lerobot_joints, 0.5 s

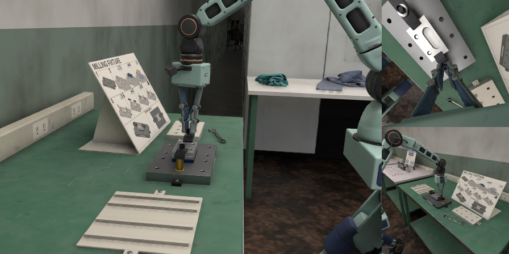R joints 2 31 -6 93 4 56 101, 548 -60 94, 0 0 -100, 94 -35 0, 12. Torso joints 323. Base. Camera 413 1092 387, 11 -96 -25, -99 -12 3
{"j1.pos": 2.5, "j2.pos": 30.7, "j3.pos": -5.7, "j4.pos": 93.3, "j5.pos": 3.6, "j6.pos": 56.2, "j7.pos": 100.8, "grip.pos": 9, "t1.pos": 323.2, "forward.pos": 0.0, "left.pos": 0.0, "turn_left.pos": 0.0}

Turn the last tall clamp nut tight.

{"j1.pos": -6.4, "j2.pos": 32.0, "j3.pos": -17.8, "j4.pos": 93.1, "j5.pos": 11.2, "j6.pos": 56.9, "j7.pos": 153.3, "grip.pos": 0, "t1.pos": 323.2, "forward.pos": 0.1, "left.pos": -0.2, "turn_left.pos": 0.0}
